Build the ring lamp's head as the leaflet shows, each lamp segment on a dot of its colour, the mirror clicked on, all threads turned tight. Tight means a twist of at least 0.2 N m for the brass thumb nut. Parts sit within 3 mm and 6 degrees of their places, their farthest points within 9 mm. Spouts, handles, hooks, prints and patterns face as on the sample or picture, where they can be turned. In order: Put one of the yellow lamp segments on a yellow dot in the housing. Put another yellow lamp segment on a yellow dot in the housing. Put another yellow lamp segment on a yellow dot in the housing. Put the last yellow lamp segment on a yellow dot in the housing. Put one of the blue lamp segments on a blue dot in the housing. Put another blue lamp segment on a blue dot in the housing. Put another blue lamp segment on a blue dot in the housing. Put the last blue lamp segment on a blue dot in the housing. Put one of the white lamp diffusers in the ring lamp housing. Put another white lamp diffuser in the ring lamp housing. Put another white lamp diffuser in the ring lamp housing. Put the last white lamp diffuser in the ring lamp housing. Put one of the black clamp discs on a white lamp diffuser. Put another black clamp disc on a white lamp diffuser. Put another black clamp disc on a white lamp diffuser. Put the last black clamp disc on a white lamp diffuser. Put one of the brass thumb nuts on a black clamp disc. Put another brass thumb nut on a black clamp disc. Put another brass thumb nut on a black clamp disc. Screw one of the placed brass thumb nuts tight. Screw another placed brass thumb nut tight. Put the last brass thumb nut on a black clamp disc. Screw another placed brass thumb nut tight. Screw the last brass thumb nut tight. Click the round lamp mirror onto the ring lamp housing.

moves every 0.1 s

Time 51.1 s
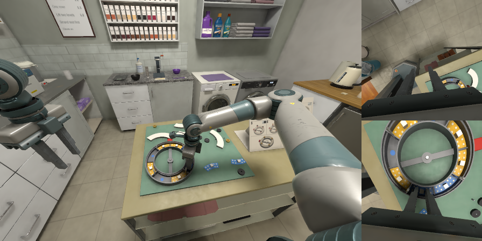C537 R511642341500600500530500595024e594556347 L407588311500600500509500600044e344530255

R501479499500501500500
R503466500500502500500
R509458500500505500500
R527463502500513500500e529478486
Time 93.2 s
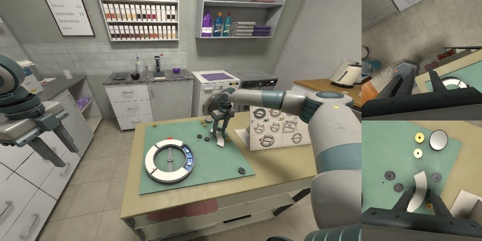C537 R562637397500600500594500534058e618553334 L407586311500600500509500600044e344528254

hold
R499499498
R498498498
hold
hold
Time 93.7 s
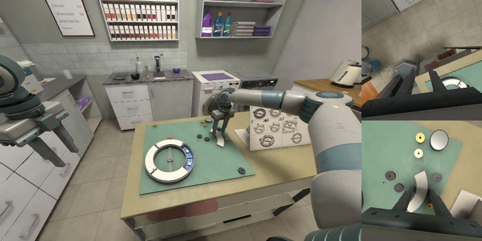C537 R561637397500600500594500534058e618553335 L407586311500600500509500600044e344528255

hold
hold
R500504499
R500509499
R500511499
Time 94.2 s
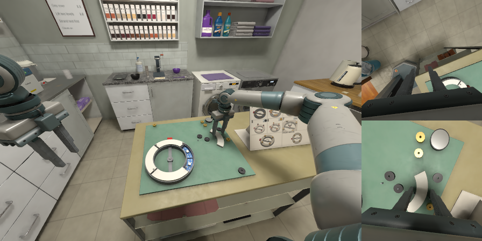C537 R561639397500600500594500534058e617553335 L407586311500600500509500600044e344528255

R500509499
R500505499
R500502499500500500477
hold
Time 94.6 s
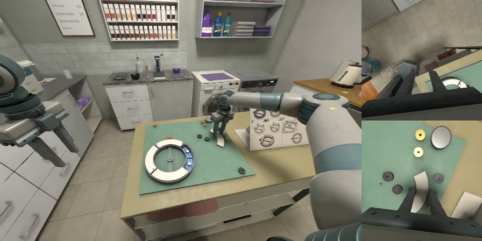C537 R561641397500600500594500534040e617555335 L407586311500600500509500600044e344528254

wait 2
R500498499500500500494
R500489499
R500478498
R499463498
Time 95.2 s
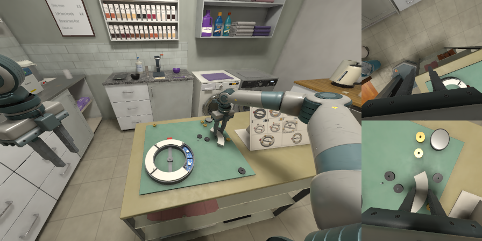C537 R561637397500600500594500534040e617554335 L407586311500600500509500600044e344528254

R495454494
R482456484500501499500
R468466472500502499500
R454482462e489487506
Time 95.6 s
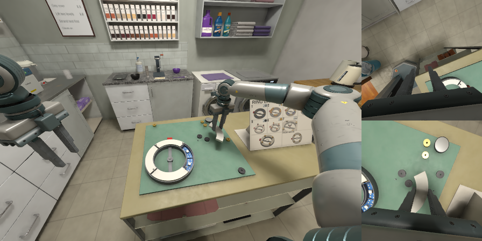C537 R554624391500600501595499532040e618548334 L407586311500600500509500600044e344528255

R447494456499503500500e485491509
R443501453e479494513
R443504451499503501500e475497515
R443504451499503501500
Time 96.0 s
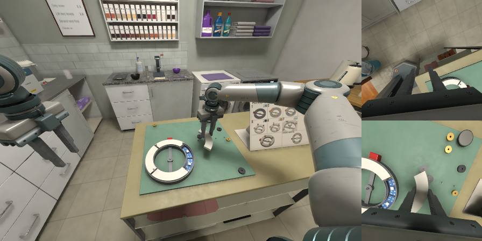C537 R535624376500600500596499529040e612545338 L407586311500600500509500600044e344528255

R444504451500503501500
R446503454500503500500
R451503458
R462502467499502500500
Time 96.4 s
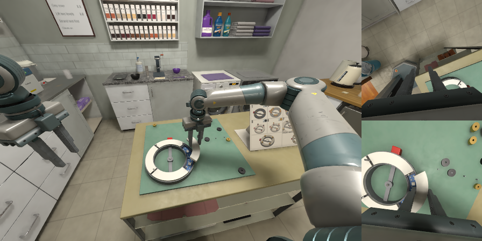C537 R517626361501600501596499526040e600544344 L407586311500600500509500600044e344528255

R473502476e478497509
R486500487e487498505
hold
R499499497
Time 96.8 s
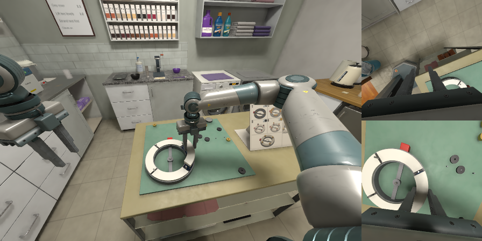C537 R512626356500600500597500525040e595543346 L407586311500600500509500600044e344528255

hold
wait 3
R501499500
R502499500
hold
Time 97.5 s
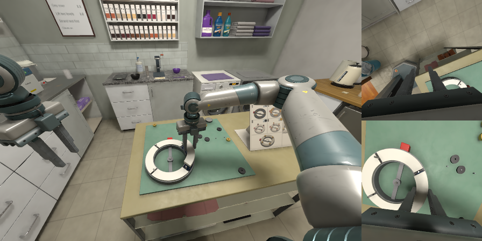C537 R511626356500600500597500526040e594544346 L407586311500600500509500600044e344528255

hold
hold
R501503499500500500490
R501507498
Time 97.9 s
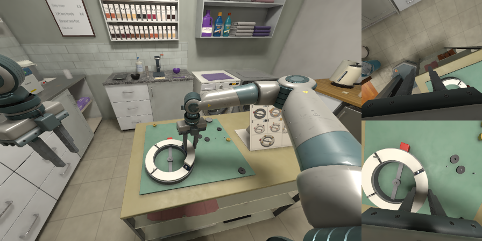C537 R512627356500600500597500526040e595544346 L407586311500600500509500600044e344528255

R501512498500500498500
R501514499501500496500
R501516499501500494500
R500516499501500493500
